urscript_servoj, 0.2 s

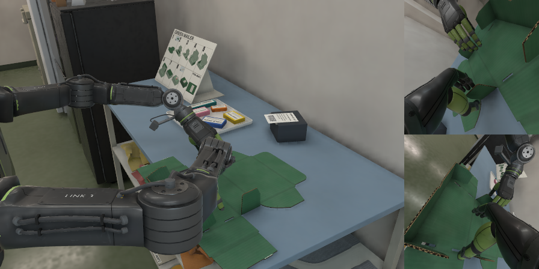R joints 89 32 -103 84 105 -40 -44, 556 -64 827, 23 -4 -97, 12 99 -1, 96, tips 15 -12 123, 21 106 124, 4 106 125, -13 107 122, -28 104 102. L joints 76 30 -83 60 110 -47 -73, 644 117 815, 34 -4 -94, -11 99 -8, 34, tips 15 -23 124, 21 -71 125, 4 -73 125, -12 -73 122, -28 -75 110. Torso joints 344. Base. Camera 190 -745 1437, 39 78 -48, 88 -47 -3
servoj([1.5535, 0.5644, -1.7991, 1.4632, 1.8243, -0.6945, -0.7711]) # right
rq_move(0) # right
set_thumb([0.015, -0.012, 0.123]) # right
set_index([0.021, 0.106, 0.124]) # right
set_middle([0.004, 0.106, 0.125]) # right
set_ring([-0.013, 0.107, 0.122]) # right
set_little([-0.028, 0.104, 0.102]) # right
servoj([1.3241, 0.5183, -1.4548, 1.0478, 1.9209, -0.8208, -1.2788]) # left
rq_move(164) # left
set_thumb([0.015, -0.023, 0.124]) # left
set_index([0.021, -0.071, 0.125]) # left
set_middle([0.004, -0.073, 0.125]) # left
set_ring([-0.012, -0.073, 0.122]) # left
set_little([-0.028, -0.075, 0.110]) # left
set_torso([0.344])
set_base([0.000, 0.000, 0.0000])

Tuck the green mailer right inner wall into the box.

servoj([1.4712, 0.4971, -1.7603, 1.3788, 1.8548, -0.7060, -0.9201]) # right
rq_move(1) # right
set_thumb([0.015, -0.011, 0.123]) # right
set_index([0.021, 0.105, 0.124]) # right
set_ring([-0.013, 0.107, 0.121]) # right
set_little([-0.028, 0.105, 0.102]) # right
servoj([1.3485, 0.4902, -1.4834, 1.0180, 1.8835, -0.8566, -1.2799]) # left
rq_move(158) # left
set_thumb([0.015, -0.021, 0.124]) # left
set_index([0.021, -0.073, 0.125]) # left
